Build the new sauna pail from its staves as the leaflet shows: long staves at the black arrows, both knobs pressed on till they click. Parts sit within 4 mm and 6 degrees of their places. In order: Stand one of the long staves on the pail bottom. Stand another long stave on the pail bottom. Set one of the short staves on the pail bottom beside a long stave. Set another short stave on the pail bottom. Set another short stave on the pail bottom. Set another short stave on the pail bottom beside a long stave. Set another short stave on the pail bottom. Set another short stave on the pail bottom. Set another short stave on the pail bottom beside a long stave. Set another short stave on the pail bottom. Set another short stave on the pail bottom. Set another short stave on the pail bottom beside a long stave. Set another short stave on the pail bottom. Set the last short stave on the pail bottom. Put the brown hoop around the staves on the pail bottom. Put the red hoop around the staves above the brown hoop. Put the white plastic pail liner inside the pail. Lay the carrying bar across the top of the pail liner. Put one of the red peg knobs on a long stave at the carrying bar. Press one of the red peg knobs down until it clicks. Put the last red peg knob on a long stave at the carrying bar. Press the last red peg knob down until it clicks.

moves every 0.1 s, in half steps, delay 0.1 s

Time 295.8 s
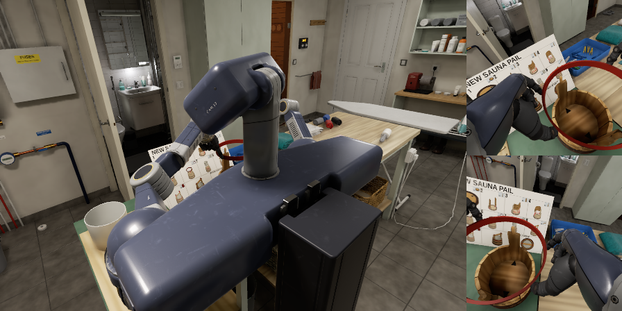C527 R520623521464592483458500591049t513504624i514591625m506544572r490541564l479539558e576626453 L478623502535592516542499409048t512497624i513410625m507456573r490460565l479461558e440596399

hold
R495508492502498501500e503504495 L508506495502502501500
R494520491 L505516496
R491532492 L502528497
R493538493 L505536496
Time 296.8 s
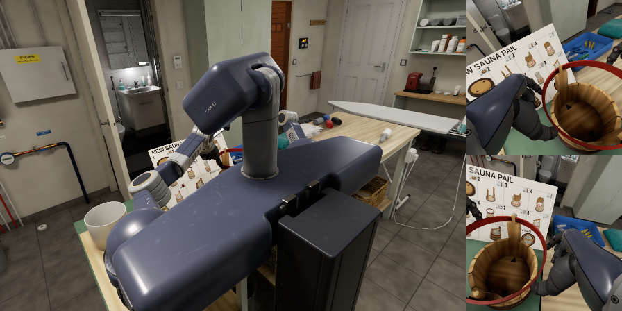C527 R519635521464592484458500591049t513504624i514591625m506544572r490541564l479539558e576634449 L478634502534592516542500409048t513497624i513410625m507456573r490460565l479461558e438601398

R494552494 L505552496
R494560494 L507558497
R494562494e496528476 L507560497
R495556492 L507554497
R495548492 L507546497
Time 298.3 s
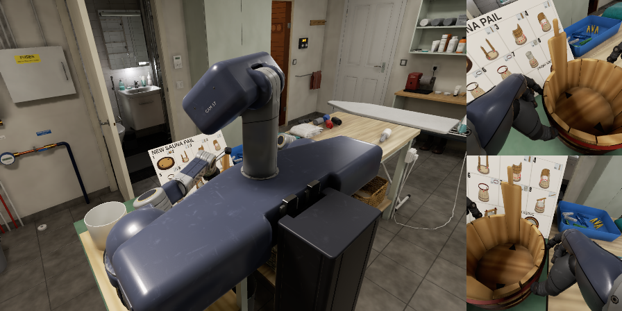C527 R519660521464592484458499591049t513504624i514591625m506544572r490541564l479539558e573647439 L478660502534593516542500409049t513497624i513410625m507456573r490460565l479461558e440614396

R511496502t502497500i501502500m500500501r500500501l500500501 L488494490t502503500i501497500m500500501r500500501l500500501
R522486507t501495500i501505500m500500502 L476486485t501505500i501495500e474494493
R530474509t501501500i501499500 L467478481t501499500i501500500
R522456507i500497500r500500501 L455470474t501496500i501504500
R512436503e514464523 L443470466501498498500t500496500i500503500l500500501
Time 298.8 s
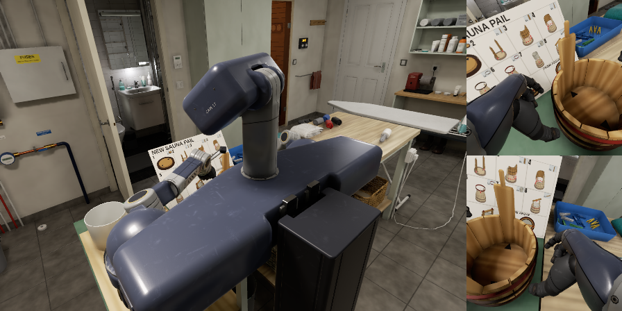C527 R523657523464592483457500590053t515501624i515593625m506544574r490541565l479539559e574644441 L473657499535592516542500409053t515500624i515407625m507456574r490460565l479461559e434614394

R506414499e514454530 L424476456502496497500t500498500i500502500l501500500
R502396497e510446537 L410482448500494496500
R496390495e506440539 L406488443502492494500
R488394493e501440539 L407494441503490495500
R466412483499496502500e493452533 L407496441503490495500
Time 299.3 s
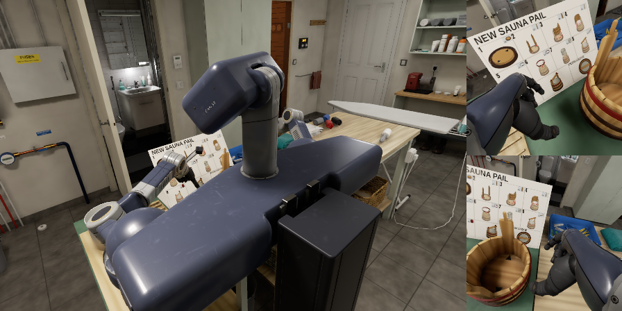C527 R525630523464592483457499590048t515504624i515590625m506544574r490541566l478539559e578632449 L449651486537591520547501412047t515496624i515411625m507456574r490460566l479461559e415616381

R440434471498494503500 L407496441502490494500
R418470462498492503500 L406496443502490494500e457516433
R406502457500492504500 L407498441503490495500e461514430
R403520455500492504500 L405496440503490495500e468516430
R403520455497492505500 L407496441503490495500e475516432
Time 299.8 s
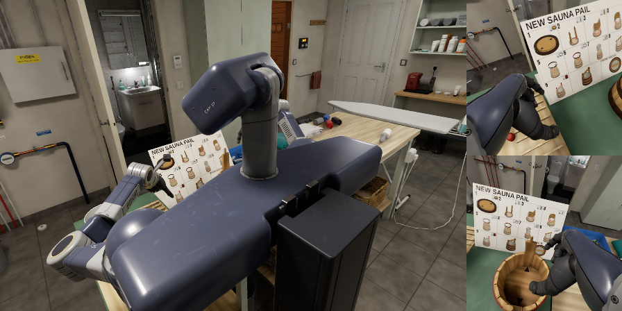C527 R504621515462590480452499588048t515504624i515590625m506544574r490541566l478539559e572626455 L423651471539588527556501417047t515496624i515411625m507456574r490460566l479461559e400622362

R405520456497492505500 L407494441503490495500e480514435
R405522456497492505500 L407496441503490495500e483512437
R405520456498492503500 L407496441503490495500e488510440
R405520456498492503500 L407496441503490495500e492510445
R403520455498492503500 L407496441503490495500e494508449
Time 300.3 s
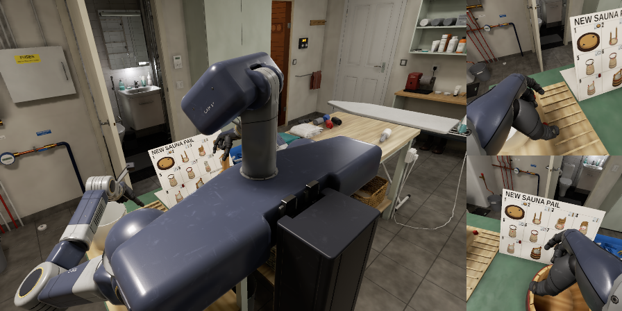C527 R477627503461588474445500584048t515504624i515590625m506544574r490541566l478539559e561631457 L397649456540585534564500423047t515496624i515411625m507456574r490460566l479461559e395626343

R405520456498492506500 L409498442505490496500e497508453
R406522457498492506500 L409496442505490496500e500506460
R406522457497492505500 L409496442503490495500e500502467
R405520456498492503500 L410500443503490495500e499502471
R405520459498492503500 L416502446505490496500e501502477
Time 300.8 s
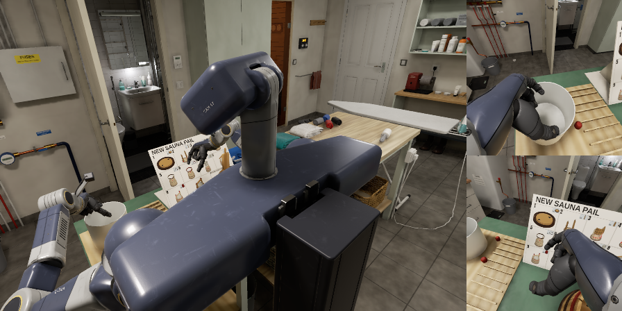C527 R450633491460586469438500579048t515504624i515590625m506544574r490541566l478539559e547634458 L371649440541582541571500430047t515496624i515411625m507456574r490460566l479461559e394628329

R405520459497492505500 L432510457504492498500e502504485
R406520457497492505500 L456520472503494499500e504508493
R406520457497492505500 L481514485
R408520458497492505500
R408520458498494503500
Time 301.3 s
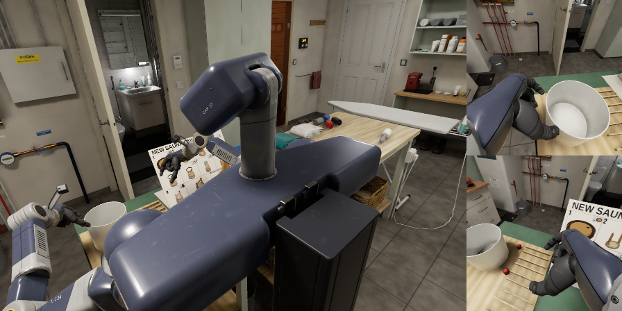C527 R422639480460583462432500573048t515504624i515590625m506544574r490541566l478539559e530633458 L357652433540580546575500434047t515496624i515411625m507456574r490460566l479461559e395630325

R407520460500494504500
R405520459498492506500e430480484
R406520457497492505500e427474480
R410522459498494503500
R416524464498494503500
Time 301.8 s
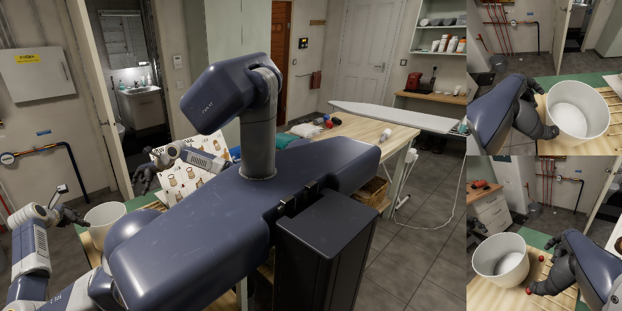C527 R395646468461581457426500568048t515504624i515590625m506544574r490541566l478539559e511628454 L357652433540580545575500434047t515496624i515411625m507456574r490460566l479461559e395629325

R437528472498496503500
R461530483498498503500
R484518492 L504498500
hold
hold
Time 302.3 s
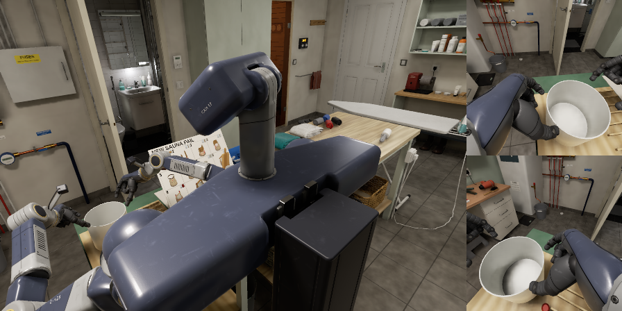C527 R382652462461580454424500565048t515504624i515590625m506544574r490541566l478539559e497625446 L357652433540580545575500434047t515496624i515411625m507456574r490460566l479461559e395629325

hold
R504512500 L503510499
R506524502 L503524502
R507526500 L504528505
R508524498502500501500 L506522506
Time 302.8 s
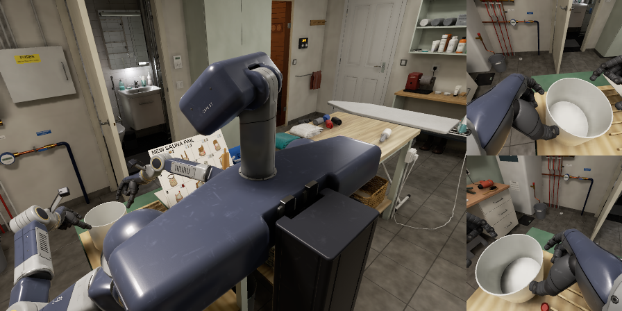C527 R382656463460580454424500566048t515504624i515590625m506544574r490541566l478539559e498626446 L357656433540580546575500434047t515496624i515411625m507456574r490460566l479461559e395631325

R503514495 L508512505
R500502493 L510502506501500498500
R496498491 L510498506
R498498492 L508498505
L507498504
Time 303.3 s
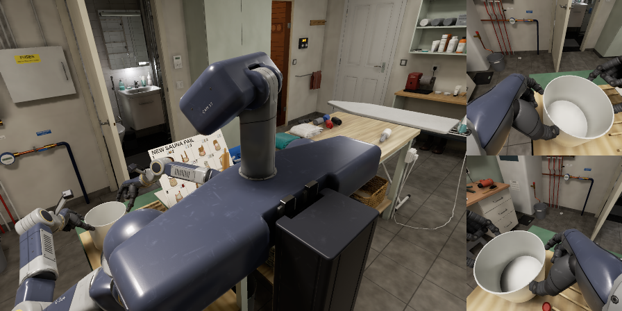C527 R382659462460580455424499565048t515504624i515590625m506544574r490541566l478539559e497628445 L358658435540579546575500434047t515496624i515411625m507456574r490460566l479461559e396633326

R502498497
hold
Rt501501501
R502496497i501499500 L504496500t501500500
R502486497 L506486502499500502500
R502472494497500501500 L508474503499498502500
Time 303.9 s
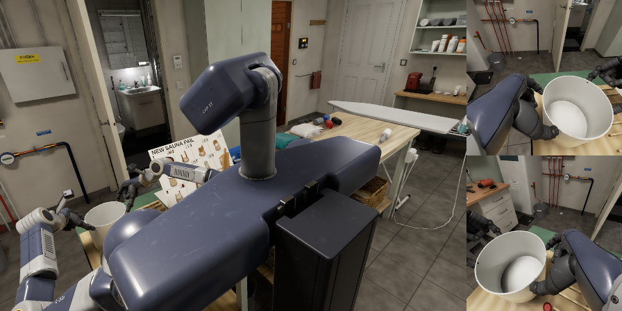C527 R381658461460580455424500566048t514504625i515589625m506544574r490541566l478539559e497627445 L358658435540579546575500434047t514496624i515411625m507456574r490460566l479461559e396632327

R502454494 L509458501i501500500
R500440496t503501500e494472513 L507442500e485468505
R502426497i501499501 L506426502t503500501e480460506
R502412497t504502500 L506414502e479456510
R503408495 L508408503t504500501i501501501e480452513
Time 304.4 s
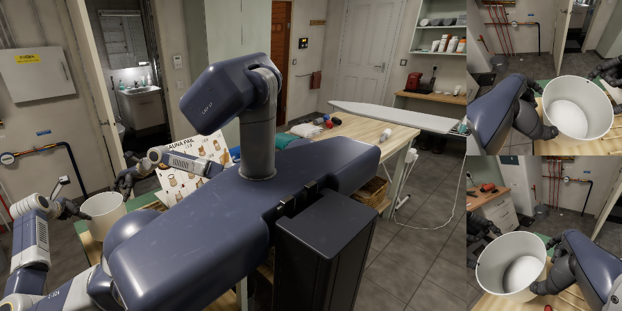C527 R381644461460579454425500566048t513504624i515590625m506544574r490541566l478539559e497622447 L358644435539580546576500435048t514496624i515410625m507456574r490460566l479461559e393626326

R502408494t503501500 L508408503e481450514
R502408494t502500500m500500499r500500499 L508408503t503501500i501502501e483448515
R503408495500500500500i500499500l500500499 L508408503t501501500
R507408497 L511410505500502500500m500500499r500500499l500500499
R514410500m500500499r500500499 L518412509
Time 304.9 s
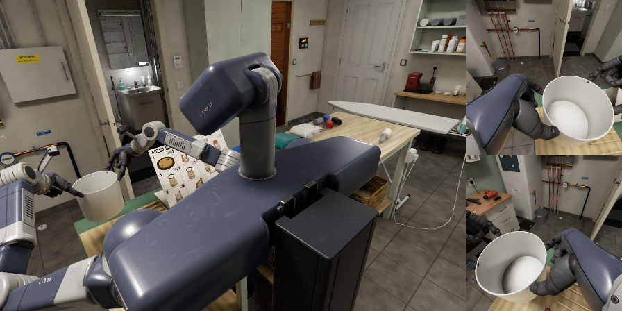C527 R381619461460580454425500566048t513504624i515589626m506544573r490541565l478539559e494610450 L358619435539580546576500435048t514497625i515411626m507456574r490460566l479461559e388613328

R531418508499502502500 L534418517500504500500i500501500
R547428516499504502500 L551428525500506500500e496454526
R566446523500506500500 L566444535500506500500
R577462528500506500500e551502535 L576462541500506500500
R582478531499506502500e557510536 L579476543502508501500
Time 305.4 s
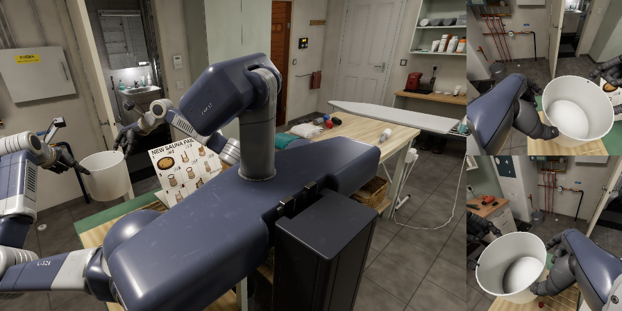C527 R393601466458580456427500569048t513503624i514589626m506544573r490541564l478539558e498602455 L369602441541580544573499432048t513497625i514411626m507456573r490460565l479461558e387601334

R582488531499506502500 L581486544503508499500
R582492531500506500500 L581490544501508498500
R582490531498506499500 L582490542500508500500
R584490532498506499500 L582488542500508500500e508484543
R584490532500506500500e558512518 L582490542500508500500e508484543
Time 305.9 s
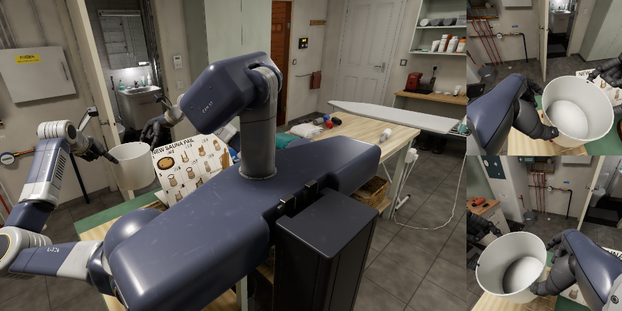C527 R415598476455579459432500574048t513503624i514589626m506544573r490541564l478539558e515607463 L390599452544580541569500427049t513497625i514411626m507456573r490460565l479461558e388599343

R584490532500508500500 L584488544501508498500e513488546
R582490531500508500500 L582488542503508499500e513484546
R582492531498506499500 L582490542502508501500
R581490530498506499500 L580490541500508500500
R581490530500506500500 L579492543500508500500
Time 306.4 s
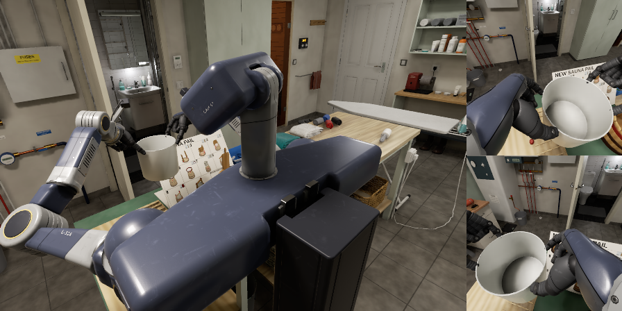C527 R436596485453579462437500578049t513503624i514589626m506544573r490541564l478539558e531611466 L409596463546580538564500423049t513497625i514411626m507456573r490460565l479461558e391594354

R581490530500506500500 L579490543500508500500
R581490530500506500500 L580490541501508498500e529484551
R581490530500506500500 L581490540503508499500e532482554
R581490530500506500500 L581490540502508501500e537484554
R581490530500506500500 L580490541500508500500e541484552
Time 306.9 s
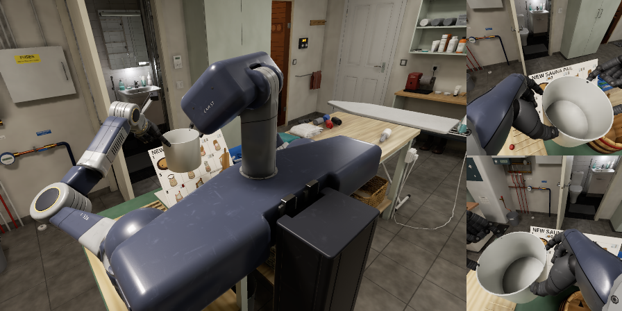C527 R461594495450579466443500582049t513503624i514589626m506544573r490541564l478539558e545614467 L432594476549580534557500418049t513497625i514411626m507456573r490460565l479461558e399590368

R581490530500508500500 L580490541501508498500
R579490529500508500500e544498495 L580488541503508499500
R579490529500506500500e544494495 L579490540502508501500
R579490529500506500500e539492494 L580490539500508500500
R579490529500506500500 L580488539501506498500
